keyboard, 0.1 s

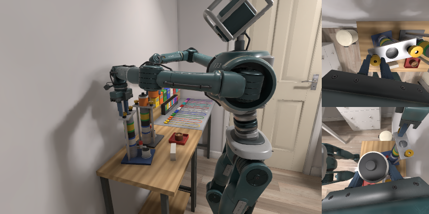R -54 240 1001, -8 82 -57, -99 0 14, 59. L -206 311 881, 0 100 0, 59 0 81, 27. Base. Camera 608, -2 31 95, 100 5 0

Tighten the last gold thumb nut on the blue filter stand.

R> x19 L> e12 x9
